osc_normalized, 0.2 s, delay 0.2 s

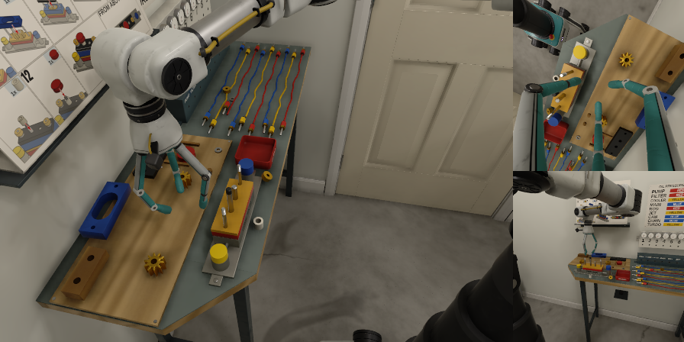R 567 -100 125, -8 2 -100, 99 -10 -9, 57, tips 0 -46 200, 26 14 200, -26 14 200. Base. Camera 314 303 663, 17 -67 -72, -98 -21 -3

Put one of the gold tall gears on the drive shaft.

[0.038, 0.187, -0.151, -0.006, -0.035, -0.063, 0.47, 0.000, -0.003, -0.009, -0.042, -0.019, -0.015, 0.041, -0.023, -0.013, 0.000, 0.000, 0.000]
